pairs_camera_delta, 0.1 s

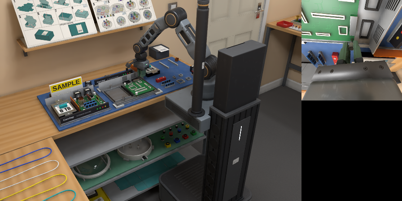R -58 -171 1978, 3 85 52, -74 -33 58, 12. Base. Camera 1810, -2 -85 -52

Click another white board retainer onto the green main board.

position x=+0 y=+7 z=+4 rotation rx=+0.0 ry=-0.1 rz=+0.2 grip=-7 | base forward=+0 left=+0 turn_left=+0.0
